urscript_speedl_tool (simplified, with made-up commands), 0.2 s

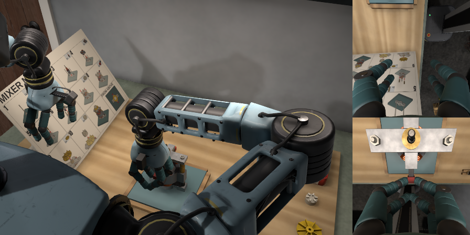R -67 646 544, 0 100 0, 92 0 -38, 8, tips 18 -12 130, 19 12 130, -19 2 128, -19 -8 129. L -314 565 654, 1 100 0, -39 1 -92, 74, tips 18 45 131, 19 -45 131, -19 -45 131, -19 45 131. Base. Camera 780, -1 64 77, 100 1 0

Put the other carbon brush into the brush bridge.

right: speedl(in_tool([0.012, 0.000, 0.001, 0.00, 0.00, 0.00]), a=5)
right: rq_move(255)
right: set_thumb([0.000, 0.000, 0.000])
right: set_index([0.000, 0.000, 0.000])
right: set_middle([0.000, 0.000, 0.000])
right: set_ring([0.000, 0.000, 0.000])
left: speedl(in_tool([0.000, 0.000, 0.000, 0.00, 0.00, 0.00]), a=5)
left: rq_move(85)
left: set_thumb([0.000, 0.000, 0.000])
left: set_index([0.000, 0.000, 0.000])
left: set_middle([0.000, 0.000, 0.000])
left: set_ring([0.000, 0.000, 0.000])
set_base([0.000, 0.000, 0.00])
